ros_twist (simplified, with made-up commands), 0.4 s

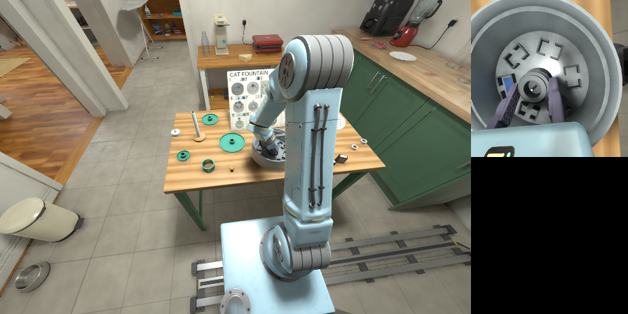R 463 -71 918, 0 -51 -86, -100 -1 0, 47. Base. Camera 14 175 1490, 60 -7 -80, -12 -99 0

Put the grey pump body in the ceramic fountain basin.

twist: {linear: {x: 0.009, y: -0.001, z: -0.022}, angular: {x: 0.00, y: 0.00, z: 0.00}}
gripper: {position: 0.038}
cmd_vel: {linear: {x: 0.000, y: 0.000}, angular: {z: 0.000}}
